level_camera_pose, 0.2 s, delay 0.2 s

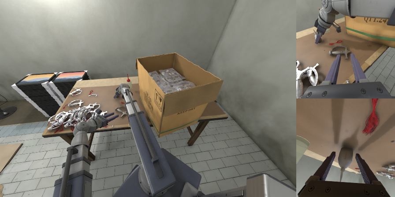R -297 643 749, -47 73 49, -60 14 -79, 66. L -240 583 457, 42 49 77, 88 0 -48, 32. Camera 671, 0 68 74, 100 0 0
R426661437453573549440514421066 L440646364542549577588500452032

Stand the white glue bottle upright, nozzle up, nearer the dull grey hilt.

R429657433448566554439515422078
